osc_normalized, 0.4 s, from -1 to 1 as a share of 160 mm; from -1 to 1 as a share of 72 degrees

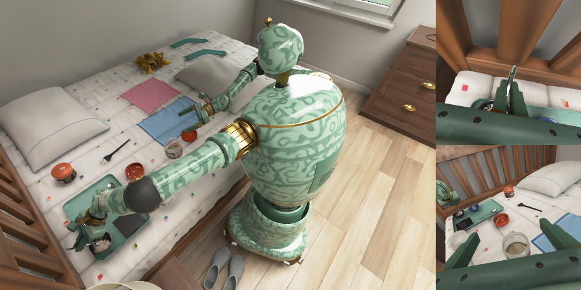R 502 213 211, 35 88 -32, 93 -37 0, 110. L 320 807 96, -6 74 -67, 100 8 0, 7. Base. Camera -158 587 923, 48 -44 -76, -65 -76 2

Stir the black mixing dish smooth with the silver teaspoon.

[0.000, 0.000, 0.000, 0.000, 0.000, 0.000, -1.00, -0.096, -0.005, 0.009, 0.015, -0.003, -0.087, 1.00, 0.000, 0.000, 0.000]
